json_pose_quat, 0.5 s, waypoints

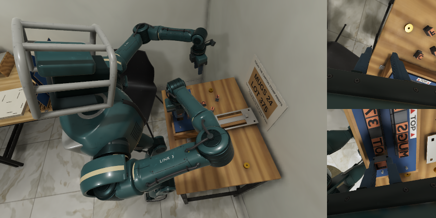R 318 64 120, 1 0 -100, 100 -8 1, 23. L 493 308 133, 0 0 -100, 8 -100 0, 42. Base. Camera 246 -364 856, 0 55 -84, 97 -22 -14
{"right": {"position": [0.318, 0.064, 0.120], "rotation": [0.002, 0.736, 0.677, 0.002], "gripper": 0.023}, "left": {"position": [0.493, 0.308, 0.133], "rotation": [0.000, -0.999, -0.041, 0.000], "gripper": 0.042}, "base": [0.000, 0.000, 0.000]}

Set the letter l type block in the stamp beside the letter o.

{"right": {"position": [0.317, 0.062, 0.093], "rotation": [0.002, 0.742, 0.671, 0.002], "gripper": 0.014}}
